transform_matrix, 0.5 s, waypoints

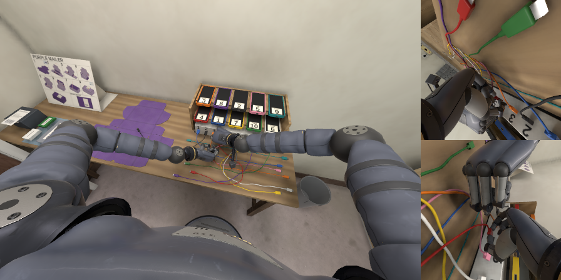R 568 70 42, 63 1 -77, 4 100 4, 4, tips 17 33 106, 18 60 109, 6 45 65, -10 42 57, -22 41 52. L 507 95 48, 94 -28 -21, 35 77 53, 0, tips 21 -44 81, 17 -48 124, 6 -44 75, -10 -40 66, -22 -39 60. Base. Head 14 55. Camera 120 17 666, 56 14 -82, 24 -97 0
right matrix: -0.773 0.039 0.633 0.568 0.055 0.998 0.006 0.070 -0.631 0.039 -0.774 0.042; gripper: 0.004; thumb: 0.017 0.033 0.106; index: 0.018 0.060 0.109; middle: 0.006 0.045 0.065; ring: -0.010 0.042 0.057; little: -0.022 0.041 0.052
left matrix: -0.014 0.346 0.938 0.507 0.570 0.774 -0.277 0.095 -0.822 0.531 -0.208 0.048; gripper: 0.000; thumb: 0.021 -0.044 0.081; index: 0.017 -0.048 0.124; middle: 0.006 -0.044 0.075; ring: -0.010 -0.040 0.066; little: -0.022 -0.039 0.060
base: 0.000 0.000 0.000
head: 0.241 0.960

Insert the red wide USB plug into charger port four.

right matrix: -0.741 0.033 0.671 0.579 0.068 0.997 0.027 0.070 -0.668 0.066 -0.741 0.040; gripper: 0.000; thumb: 0.017 0.036 0.104; index: 0.019 0.054 0.106; ring: -0.011 0.042 0.057; little: -0.021 0.041 0.052
left index: 0.017 -0.048 0.125; middle: 0.006 -0.044 0.074; little: -0.022 -0.038 0.060
head: 0.243 0.959
